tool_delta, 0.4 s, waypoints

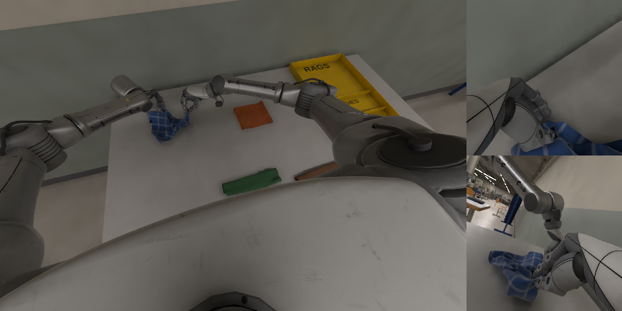R -220 577 520, -49 86 -13, -87 -47 14, 0, tips 17 41 136, 27 55 136, 8 52 136, -11 47 60. L -378 632 580, 16 99 -7, 18 -9 -98, 23, tips 15 -31 134, 25 -71 136, 7 -70 136, -11 -44 71. Base. Camera 1461, 0 90 43, 100 0 0

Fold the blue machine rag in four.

R500500500t503522492i496490496m498490495r500499500 L500506498503499500501t500500500i500500500m500500500r500500500 B500500500
